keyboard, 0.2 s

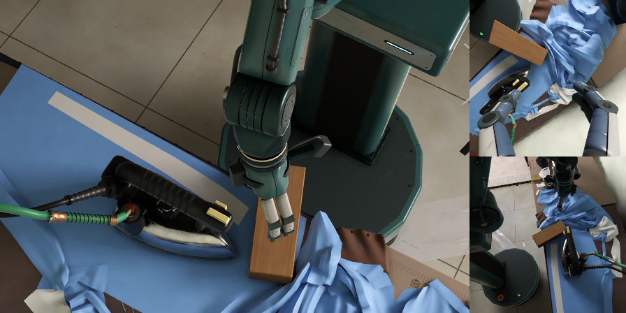R 57 997 394, 7 98 -17, 38 -18 -91, 75, tips 0 -46 122, 10 43 123, -10 43 123. Camera 2045, 1 90 43, 100 -2 0

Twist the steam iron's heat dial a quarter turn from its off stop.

> f17 w16 k3 e21 l4 x16 thumb 0 5 0 index 0 -7 -1 middle 0 -7 -1
